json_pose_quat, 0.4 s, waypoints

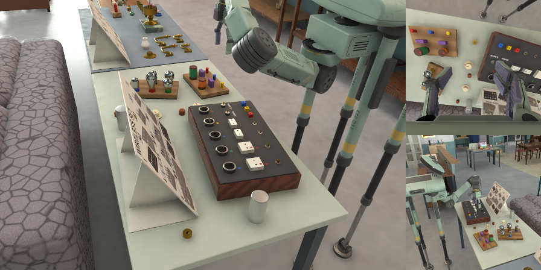R 474 -235 273, 0 0 -100, -14 99 0, 87. Base. Camera 966 831 727, -29 -75 -60, -94 34 3
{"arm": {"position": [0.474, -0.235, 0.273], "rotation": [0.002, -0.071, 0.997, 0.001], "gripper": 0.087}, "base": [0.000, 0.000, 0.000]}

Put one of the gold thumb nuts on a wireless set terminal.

{"arm": {"position": [0.442, -0.233, 0.111], "rotation": [0.001, -0.217, 0.976, -0.001], "gripper": 0.043}}
